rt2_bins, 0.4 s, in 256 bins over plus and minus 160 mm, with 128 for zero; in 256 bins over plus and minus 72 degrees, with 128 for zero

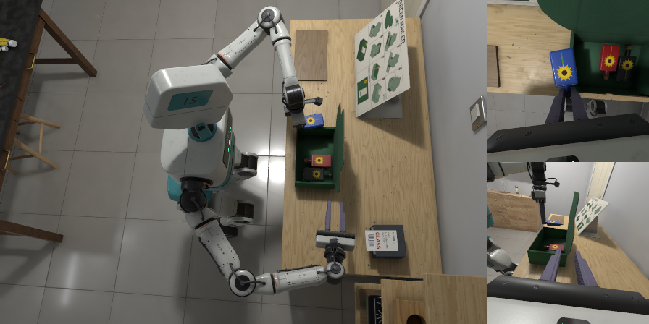R 540 -192 170, 4 94 -34, 100 -4 0, 33. L 394 158 112, 7 3 -100, 22 -98 -1, 16. Base. Camera 391 -502 1606, -13 30 -94, 99 8 -11

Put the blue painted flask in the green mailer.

0 128 128 128 128 128 128 189 158 80 129 128 127 109 255 128 128 128
